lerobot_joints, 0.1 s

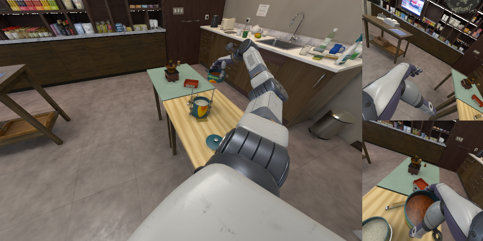R joints 0 81 32 44 90 -71 -12, 407 -816 241, 26 27 -93, 82 -57 6, 96, tips 15 -14 121, 21 107 122, 4 106 125, -12 104 122, -28 102 104. L joints 59 20 -12 105 56 -88 72, 607 93 426, 10 -86 -50, -99 -14 4, 96, tips 15 12 123, 21 -106 124, 4 -106 125, -13 -107 122, -28 -104 102. Torso joints 680. Base. Head -52 45. Camera 101 -64 593, 44 -55 -71, -78 -62 0
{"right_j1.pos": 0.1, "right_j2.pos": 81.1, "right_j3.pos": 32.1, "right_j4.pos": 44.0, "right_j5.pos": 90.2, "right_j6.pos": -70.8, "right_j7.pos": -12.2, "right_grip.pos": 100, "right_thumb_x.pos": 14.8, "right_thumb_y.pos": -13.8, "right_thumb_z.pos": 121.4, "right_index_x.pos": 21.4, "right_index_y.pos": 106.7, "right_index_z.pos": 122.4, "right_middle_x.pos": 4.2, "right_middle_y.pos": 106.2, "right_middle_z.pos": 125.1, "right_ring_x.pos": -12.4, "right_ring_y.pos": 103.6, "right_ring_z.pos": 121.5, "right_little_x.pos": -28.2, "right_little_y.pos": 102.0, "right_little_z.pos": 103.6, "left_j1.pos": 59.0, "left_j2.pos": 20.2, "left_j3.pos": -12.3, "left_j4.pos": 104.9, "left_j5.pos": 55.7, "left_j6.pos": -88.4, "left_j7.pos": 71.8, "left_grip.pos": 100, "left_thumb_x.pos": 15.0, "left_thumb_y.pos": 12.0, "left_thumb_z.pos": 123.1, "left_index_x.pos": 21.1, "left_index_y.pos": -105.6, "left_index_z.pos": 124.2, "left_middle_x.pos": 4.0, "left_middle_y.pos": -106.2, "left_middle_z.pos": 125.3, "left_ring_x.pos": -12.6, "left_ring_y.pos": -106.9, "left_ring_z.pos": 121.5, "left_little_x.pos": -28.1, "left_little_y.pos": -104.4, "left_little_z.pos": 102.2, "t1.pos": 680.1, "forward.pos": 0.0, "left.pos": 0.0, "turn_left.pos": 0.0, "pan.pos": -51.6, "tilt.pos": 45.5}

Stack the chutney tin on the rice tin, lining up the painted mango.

{"right_j1.pos": 0.6, "right_j2.pos": 81.4, "right_j3.pos": 37.5, "right_j4.pos": 47.4, "right_j5.pos": 90.8, "right_j6.pos": -80.4, "right_j7.pos": -16.4, "right_grip.pos": 94, "right_thumb_x.pos": 12.8, "right_thumb_y.pos": 0.4, "right_thumb_z.pos": 124.5, "right_index_x.pos": 21.1, "right_index_y.pos": 96.6, "right_index_z.pos": 125.1, "right_middle_x.pos": 4.4, "right_middle_y.pos": 95.2, "right_middle_z.pos": 126.1, "right_ring_x.pos": -11.6, "right_ring_y.pos": 97.5, "right_ring_z.pos": 122.6, "right_little_x.pos": -28.3, "right_little_y.pos": 102.0, "right_little_z.pos": 103.5, "left_j1.pos": 59.0, "left_j2.pos": 20.2, "left_j3.pos": -12.3, "left_j4.pos": 104.9, "left_j5.pos": 55.7, "left_j6.pos": -88.4, "left_j7.pos": 71.8, "left_grip.pos": 100, "left_thumb_x.pos": 15.0, "left_thumb_y.pos": 12.0, "left_thumb_z.pos": 123.1, "left_index_x.pos": 21.1, "left_index_y.pos": -105.6, "left_index_z.pos": 124.2, "left_middle_x.pos": 4.0, "left_middle_y.pos": -106.2, "left_middle_z.pos": 125.3, "left_ring_x.pos": -12.6, "left_ring_y.pos": -106.9, "left_ring_z.pos": 121.5, "left_little_x.pos": -28.1, "left_little_y.pos": -104.4, "left_little_z.pos": 102.2, "t1.pos": 680.0, "forward.pos": 0.0, "left.pos": 0.0, "turn_left.pos": 0.0, "pan.pos": -51.6, "tilt.pos": 45.5}
